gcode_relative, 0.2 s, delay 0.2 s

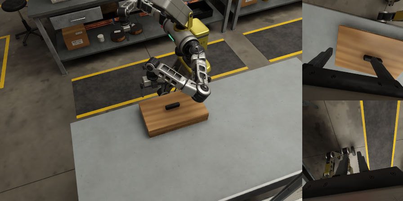R 339 -281 191, 0 0 -100, -6 -100 0, 26. L 379 304 202, 9 4 -99, -99 9 -9, 110. Base. Camera 652 1148 1238, -18 -60 -78, -92 38 -8

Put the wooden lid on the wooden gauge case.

T2 G91 G1 X18.5 Y-25.5 Z10.1 A-0.9 B-2.3 C0.0 S109.8
